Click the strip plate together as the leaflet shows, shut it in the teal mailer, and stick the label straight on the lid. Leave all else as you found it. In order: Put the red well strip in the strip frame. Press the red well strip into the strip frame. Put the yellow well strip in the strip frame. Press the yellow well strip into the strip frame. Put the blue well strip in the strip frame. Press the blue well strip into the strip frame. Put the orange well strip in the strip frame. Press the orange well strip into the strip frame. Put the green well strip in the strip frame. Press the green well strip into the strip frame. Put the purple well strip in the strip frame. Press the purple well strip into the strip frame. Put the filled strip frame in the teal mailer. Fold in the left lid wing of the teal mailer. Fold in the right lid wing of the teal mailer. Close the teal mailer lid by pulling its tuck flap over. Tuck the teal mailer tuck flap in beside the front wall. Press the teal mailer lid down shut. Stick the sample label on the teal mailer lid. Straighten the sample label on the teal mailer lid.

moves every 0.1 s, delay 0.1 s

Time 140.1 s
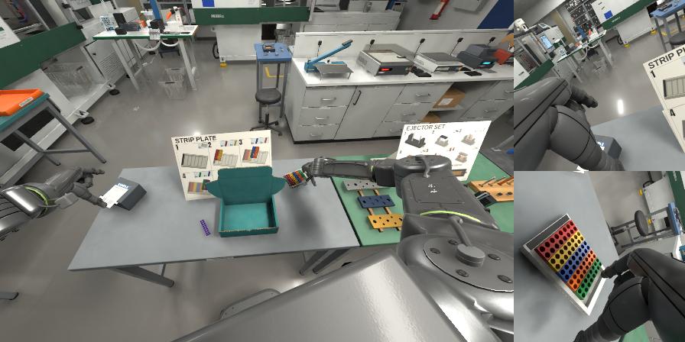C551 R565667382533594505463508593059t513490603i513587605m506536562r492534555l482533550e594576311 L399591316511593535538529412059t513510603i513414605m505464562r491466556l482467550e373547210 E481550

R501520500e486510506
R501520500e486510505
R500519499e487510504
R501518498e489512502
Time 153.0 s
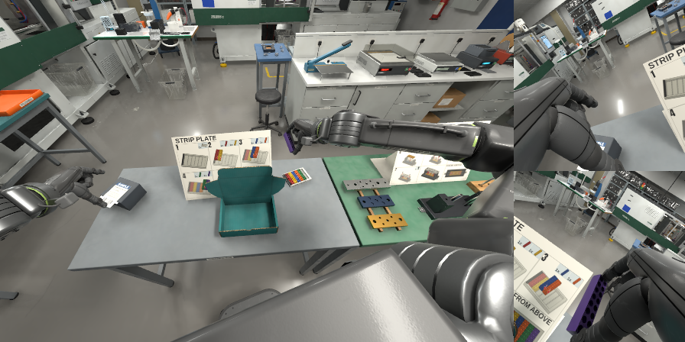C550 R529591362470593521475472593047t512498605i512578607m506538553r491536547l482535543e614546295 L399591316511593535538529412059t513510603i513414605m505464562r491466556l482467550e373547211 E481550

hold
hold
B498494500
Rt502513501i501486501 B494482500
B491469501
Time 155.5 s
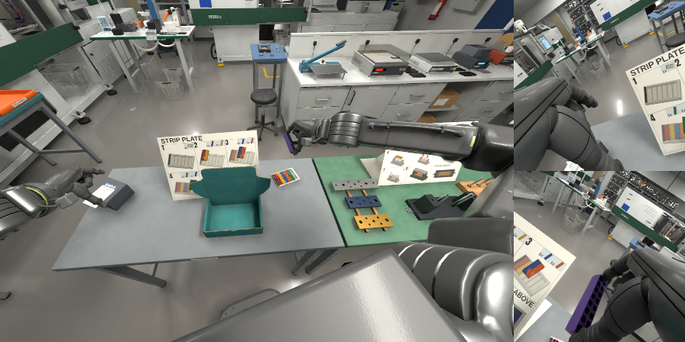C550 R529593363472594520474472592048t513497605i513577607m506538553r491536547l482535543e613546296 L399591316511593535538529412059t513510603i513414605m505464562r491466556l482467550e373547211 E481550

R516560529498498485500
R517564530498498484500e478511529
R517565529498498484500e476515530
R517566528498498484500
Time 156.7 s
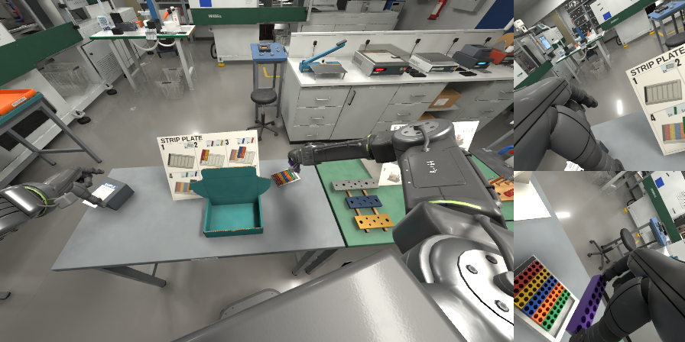C551 R544652389519597513461495592048t513497605i513577607m506538553r491536547l482535543e587561320 L399591316511593535538529412059t513510603i513414605m505464562r491466556l482467550e373547210 E481550

R507533512
R504517506501500495500
hold
R501501500t501513501i500487501
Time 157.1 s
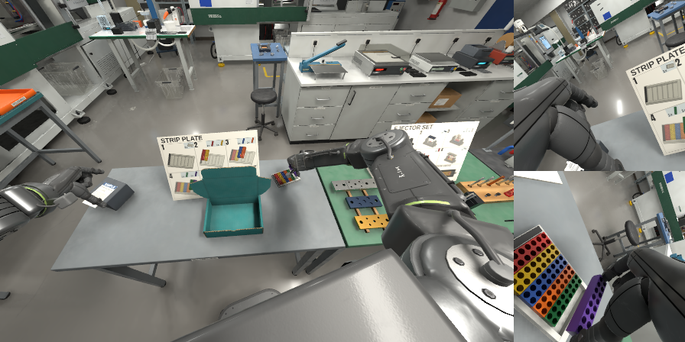C551 R547664393529595512460500592048t512497605i513577607m506538553r491536547l482535543e577570323 L399591315511593535538529412059t513510603i513414605m505464562r491466556l482467550e373547210 E481550

hold
hold
hold
hold
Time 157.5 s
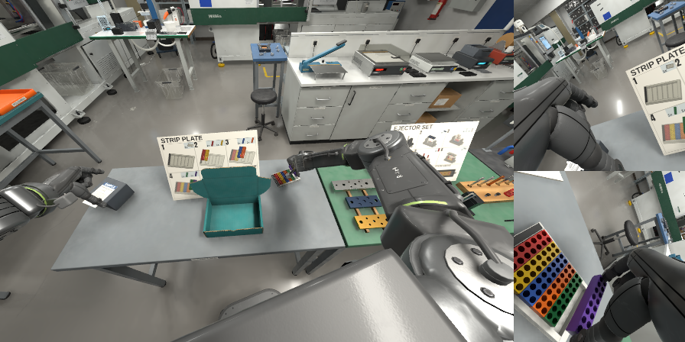C551 R547665394530595513460500592048t513497604i512577607m506538553r491536547l482535543e576570323 L399590316511593535538529412059t513510603i513414605m505464562r491466556l482467550e373547210 E481550

R504509503501501499500
R506517507501502497500
R506521507
R503517505
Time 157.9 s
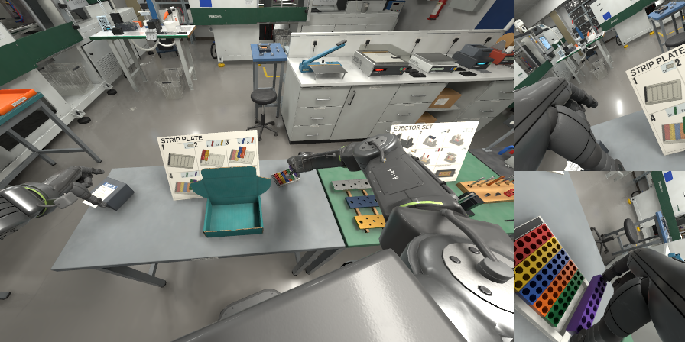C551 R549668395531594513461500592048t513497604i512577607m506538553r491536547l482535543e575572324 L399590316511593535538529412059t513510603i513414605m505464562r491466556l482467550e373547210 E481550

R501512501
R499508499
R499505498
R500505498
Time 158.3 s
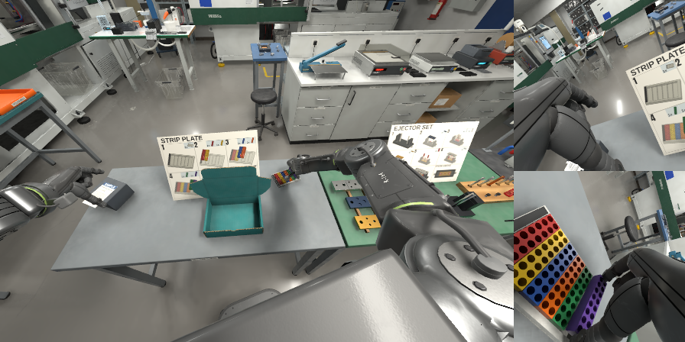C551 R549672396532594513462500592048t513497604i512577607m506538553r491536547l482535543e571577323 L399591315511593535538529412059t513510603i513414605m505464562r491466556l482467550e373547210 E481550

R501505499
R502505500
hold
R501502499
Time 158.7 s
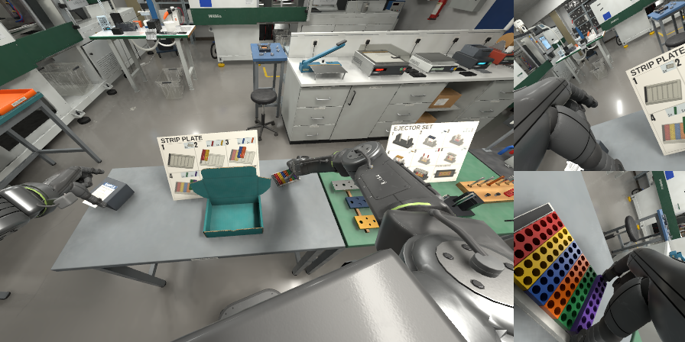C551 R549674396532594513462500592048t513497604i512577607m506538553r491536547l482535543e570578323 L399591316511593535538529412059t513510603i513414605m505464562r491466556l482467550e373547210 E481550

hold
hold
Rt501510501i500490501
Rt500503501i500497501
Rt500499500i500501500
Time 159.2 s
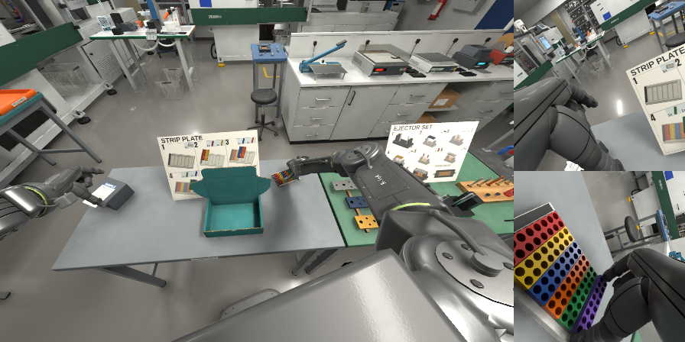C550 R549674396532594514462500592048t513497604i512577607m506538553r491536547l482535543e569579323 L399591316511593535538529412059t513510603i513414605m505464562r491466556l482467550e373547210 E481550

Rt500499500
Rt500499500i500502500
Rt500499500i500503499
Rt501495499i501506499m500500501r500499501l500500501
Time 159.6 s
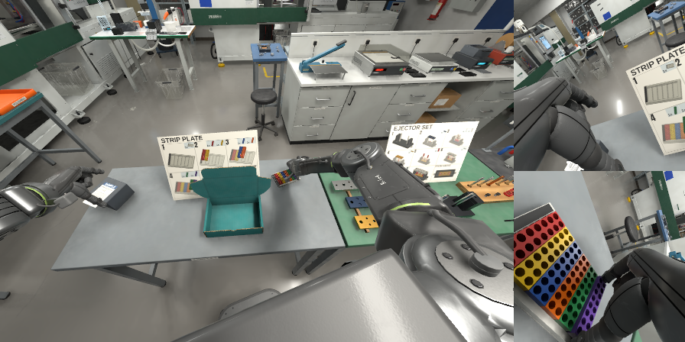C550 R549674396532594514462500592051t512494604i512578607m506538553r491536547l482535543e569579323 L399591316511593535538529412059t513510603i513414605m505464562r491466556l482467550e373547210 E481550

Rt501494499i501509498m500499504
Rt501494498i502511497m500500505r500498505l500499503
Rt500498500m500500505r500499503l501498505
Ri501503499m500500505r500499503
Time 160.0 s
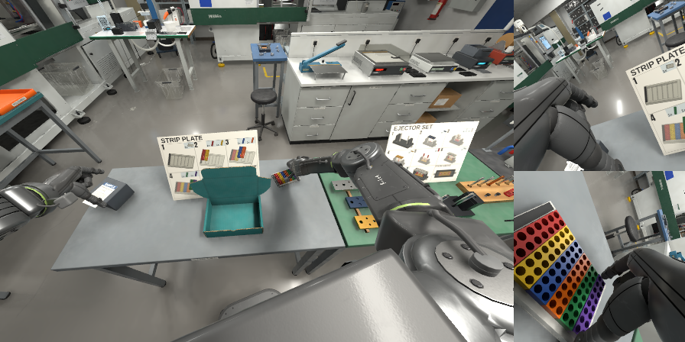C551 R549674396532594513462500592061t513489603i512587605m506537556r492535549l481535544e569579323 L399591316511593535538529412059t513510603i513414605m505464562r491466556l482467550e373547210 E481550

Rt500501501i500501500r500500504l500500503
Rm500499503l500500501
Rr500500503l500500501
R501498498l500500501
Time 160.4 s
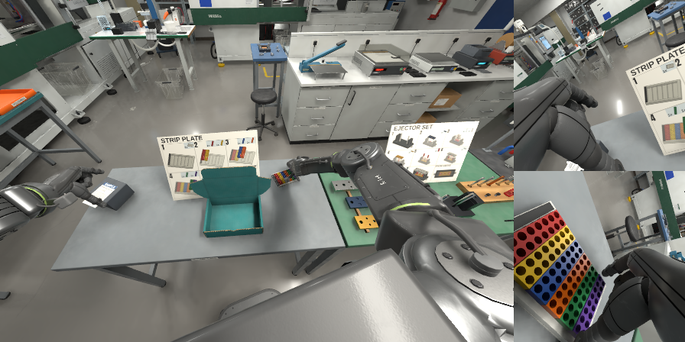C551 R549674396532594513462500592061t513489603i513589604m506537561r492534554l482533548e569579323 L399590315511593535538529412059t513510603i513414605m505464562r491466556l482467550e373547210 E481550

R502492494499501500500
R505485488498501499500r500500501
R509483477496502498500l501500501
R513486467494503497500
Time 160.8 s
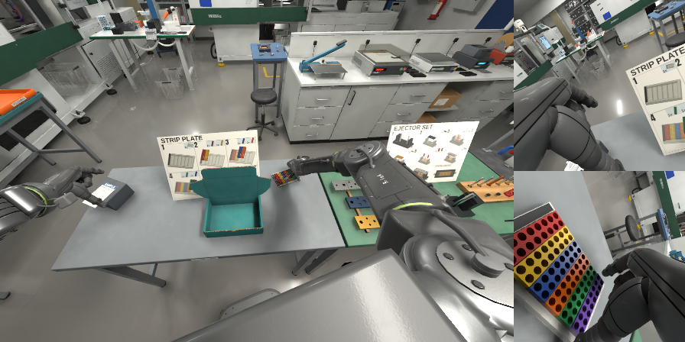C551 R549673395533594513462501593061t513489603i513589604m506537562r492534555l482533549e571577323 L399591315511593535538529412059t513510603i513414605m505464562r491466556l482467550e373547210 E481550

R512495467494503498500
R510504473495502498500
R506512484
R503517492
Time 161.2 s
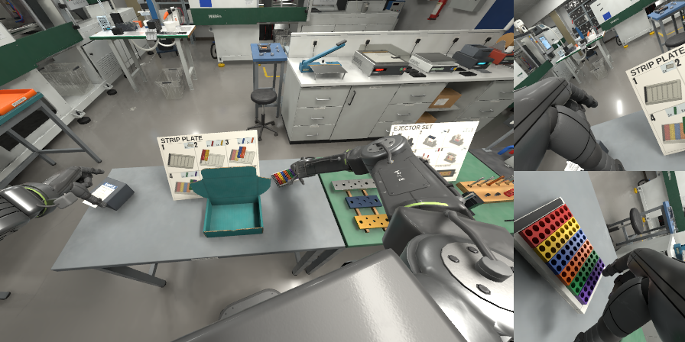C550 R553670386535593507465506593061t513489603i513589604m506537562r492534556l482533550e579572322 L399590316511593535538529412059t513510603i513414605m505464562r491466556l482467550e373547210 E481550

R501518496
R501516497
R502510499i504498501
R502501500i506496502
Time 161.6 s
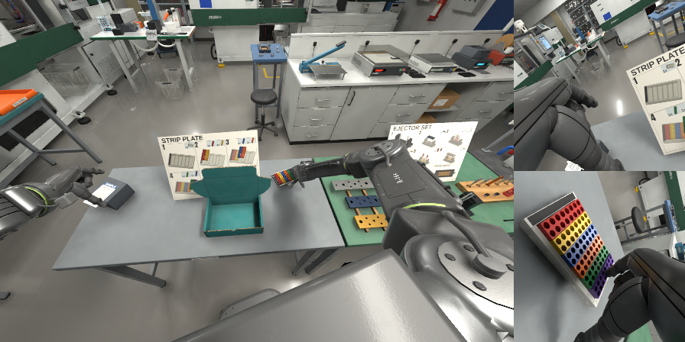C550 R553673386535593507465506594062t513489603i508592602m506537562r492534556l482533550e579575322 L399591316511593535538529412059t513510603i513414605m505464562r491466556l482467550e374547212 E481550

R502488501
R502477501i507494503
R502477499i506495503
R501481497i502498501
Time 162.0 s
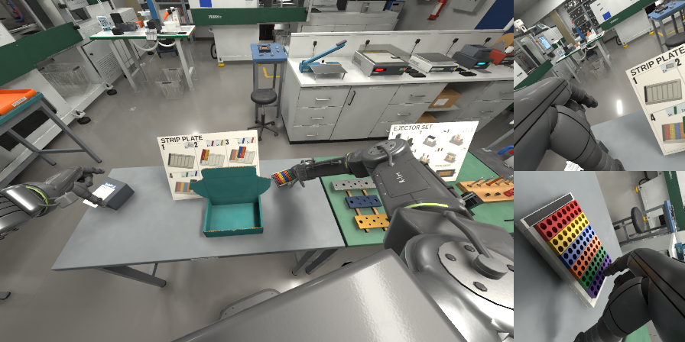C551 R553671385536593506465507593061t513489603i514589604m506537562r492534556l482533550e580573321 L399591316511593535538528412059t513510603i513414605m505464562r491466556l482467550e373546210 E481550

Ri498501500
hold
Ri498503499
hold
